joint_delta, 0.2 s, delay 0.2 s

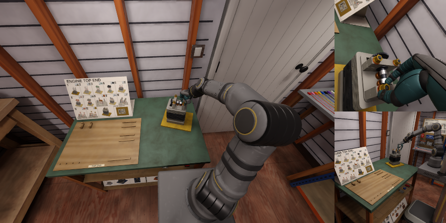R joints 44 17 43 108 18 29 -47, 523 22 229, 1 1 -100, 88 47 1, 7, tips 13 26 105, 13 53 105, 6 38 58. Torso joints 577. Base. Camera 17 154 746, 65 -4 -76, -6 -100 0

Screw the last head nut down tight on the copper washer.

R500500500500500500500493t489505500i511497500m500500499 B500500500
